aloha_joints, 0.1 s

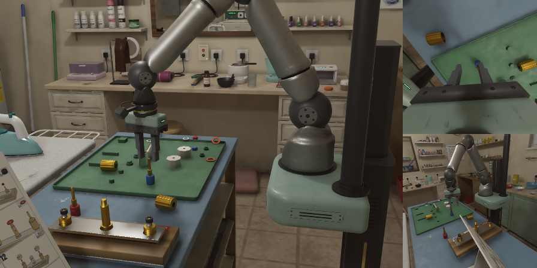R joints 6 23 30 114 -15 47 -41, 469 148 111, 0 0 -100, 96 -28 0, 39. Torso joints 526. Base. Camera 48 1176 538, 24 -92 -32, -97 -24 -3
[0.102, 0.405, 0.523, 1.981, -0.270, 0.822, -0.711, 0.36, 0.526, 0.000, 0.000, 0.000]

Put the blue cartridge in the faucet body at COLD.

[0.182, 0.414, 0.544, 1.975, -0.289, 0.827, -0.759, 0.36, 0.525, 0.000, 0.000, 0.000]
